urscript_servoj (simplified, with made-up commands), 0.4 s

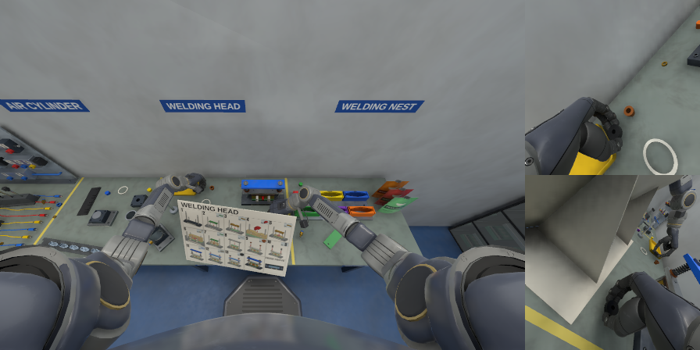R joints 37 32 -82 56 76 -54 -85, 422 -68 15, 0 0 -100, 0 100 0, 19, tips 16 30 124, 23 63 125, 6 66 125, -11 43 56, -22 42 51. L joints 46 38 -62 42 59 -34 -37, 578 323 34, 0 0 -100, -97 26 0, 20, tips 15 -30 124, 24 -65 125, 6 -65 125, -10 -43 56, -22 -42 51. Torso joints 770. Base. Head 0 54. Camera 107 1 821, 58 0 -81, 0 -100 0
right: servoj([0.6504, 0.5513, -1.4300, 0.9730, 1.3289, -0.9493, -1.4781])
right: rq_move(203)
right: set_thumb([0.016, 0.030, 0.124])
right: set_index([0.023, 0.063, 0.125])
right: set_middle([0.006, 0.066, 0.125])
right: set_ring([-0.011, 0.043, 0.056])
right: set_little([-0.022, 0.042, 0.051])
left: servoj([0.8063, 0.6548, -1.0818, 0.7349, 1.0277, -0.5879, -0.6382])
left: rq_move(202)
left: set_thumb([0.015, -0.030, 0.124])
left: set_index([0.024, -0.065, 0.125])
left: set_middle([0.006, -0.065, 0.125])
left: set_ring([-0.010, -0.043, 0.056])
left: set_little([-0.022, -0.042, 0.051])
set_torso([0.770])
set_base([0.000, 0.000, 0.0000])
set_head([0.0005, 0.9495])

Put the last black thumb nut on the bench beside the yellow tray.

right: servoj([0.6497, 0.5516, -1.4296, 0.9730, 1.3286, -0.9484, -1.4777])
right: rq_move(243)
right: set_thumb([0.016, 0.040, 0.121])
right: set_index([0.023, 0.060, 0.124])
right: set_middle([0.006, 0.061, 0.123])
right: set_little([-0.021, 0.041, 0.052])
left: servoj([0.7409, 0.6615, -1.0429, 0.6208, 1.1277, -0.5390, -0.7585])
left: rq_move(241)
left: set_thumb([0.015, -0.041, 0.121])
left: set_index([0.023, -0.059, 0.124])
left: set_middle([0.006, -0.060, 0.123])
left: set_ring([-0.011, -0.043, 0.056])
left: set_little([-0.022, -0.042, 0.050])
